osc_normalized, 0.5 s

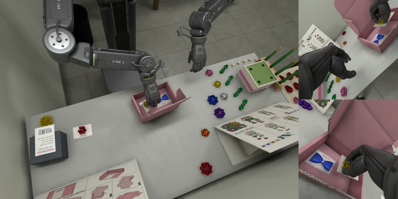R 544 -8 858, 0 0 -100, 100 5 0, 20, tips 11 23 104, 17 54 105, 3 57 105, -10 49 102, -24 52 92. L 459 209 917, 0 1 -100, -99 15 0, 34, tips 13 -16 104, 17 -62 106, 4 -63 105, -10 -63 103, -23 -65 92. Base. Camera 794 -175 1584, -32 19 -93, 34 94 7

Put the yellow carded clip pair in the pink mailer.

[0.010, -0.056, -0.263, 0.000, 0.000, 0.000, 0.88, 0.005, 0.004, 0.001, 0.000, 0.000, 0.000, 0.000, 0.000, 0.000, 0.003, -0.013, -0.004, 0.000, 0.000, 0.000, 0.000, 0.000, 0.000, 0.000, 0.000, 0.000, 0.15, 0.000, 0.000, 0.000, 0.000, 0.000, 0.000, 0.000, 0.000, 0.000, 0.000, 0.000, 0.000, 0.000, 0.000, 0.000, 0.000, 0.000, 0.000]
